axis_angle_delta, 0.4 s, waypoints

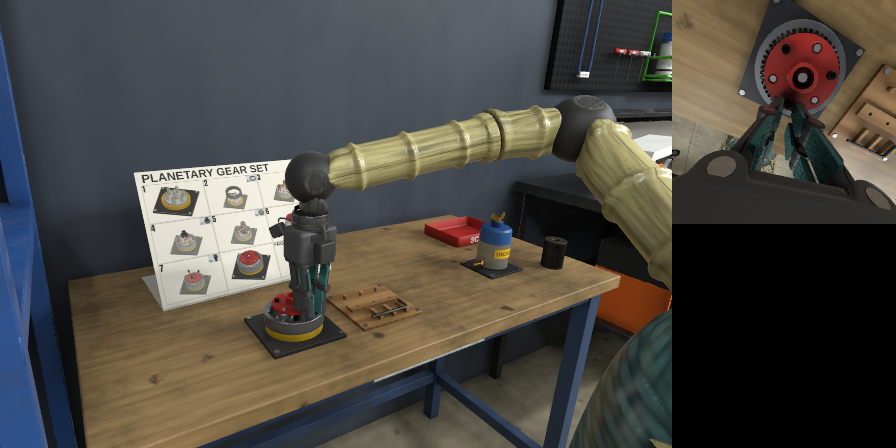R 690 -26 82, 0 0 -100, 10 -100 0, 14. Base. Camera 66 376 473, 77 -56 -31, -58 -81 3

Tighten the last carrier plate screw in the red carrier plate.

position: 0.0 0.0 -0.5
base: 0.0 0.0 0.0
